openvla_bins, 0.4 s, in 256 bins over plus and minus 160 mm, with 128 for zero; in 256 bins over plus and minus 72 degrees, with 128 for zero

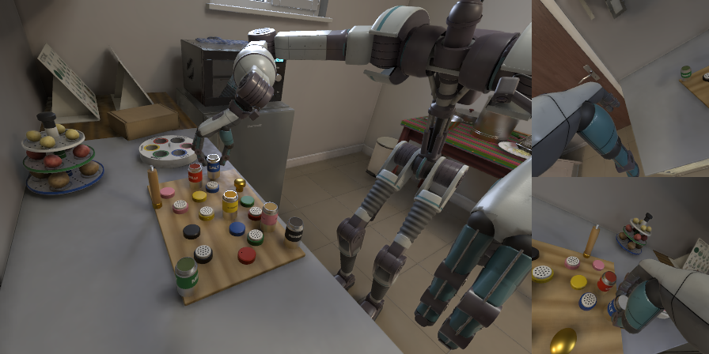R -167 -55 834, -10 84 53, -99 -5 -11, 32, tips 21 32 153, 30 85 155, 5 85 154. L 222 118 293, -10 84 53, 78 -26 56, 119, tips 22 14 152, 30 -130 154, 6 -130 154. Base. Camera 1311, 10 -84 -53

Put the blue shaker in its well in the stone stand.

96 95 139 129 115 119 37 129 133 126 127 125 127 129 126 127 128 128 128 128 128 128 255 128 128 128 128 128 128 128 128 128 128 128 128
